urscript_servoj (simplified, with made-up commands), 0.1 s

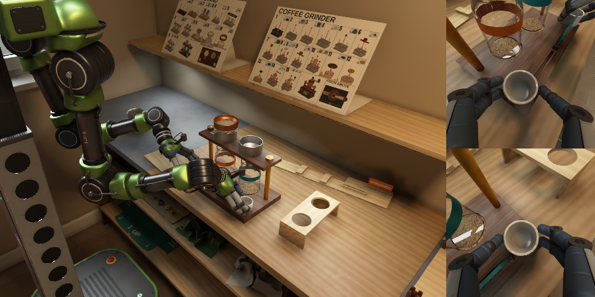R joints 54 -10 121 48 -88 69, 409 -499 872, 48 -38 -79, -62 -78 0, 55, tips 0 -36 145, 12 36 147, -12 36 147. L joints -43 5 102 51 -80 60, 407 -228 871, 38 -60 -71, -85 -52 -1, 56, tips 0 37 146, 12 -36 146, -12 -35 146. Torso joints 597. Base. Camera -250 -1098 1623, 58 62 -52, 73 -68 0
right: servoj([0.9505, -0.1759, 2.1126, 0.8455, -1.5322, 1.1996])
right: rq_move(143)
right: set_thumb([0.000, -0.036, 0.145])
right: set_index([0.012, 0.036, 0.147])
right: set_middle([-0.012, 0.036, 0.147])
left: servoj([-0.7426, 0.0884, 1.7715, 0.8833, -1.3946, 1.0463])
left: rq_move(143)
left: set_thumb([0.000, 0.037, 0.146])
left: set_index([0.012, -0.036, 0.146])
left: set_middle([-0.012, -0.035, 0.146])
set_torso([0.597])
set_base([0.000, 0.000, 0.0000])

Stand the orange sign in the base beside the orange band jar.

right: rq_move(127)
right: set_thumb([0.000, -0.040, 0.145])
right: set_index([0.012, 0.040, 0.147])
right: set_middle([-0.012, 0.039, 0.147])
left: rq_move(129)
left: set_thumb([0.000, 0.040, 0.146])
left: set_index([0.012, -0.039, 0.146])
left: set_middle([-0.012, -0.039, 0.146])
set_base([0.000, 0.000, 0.0001])
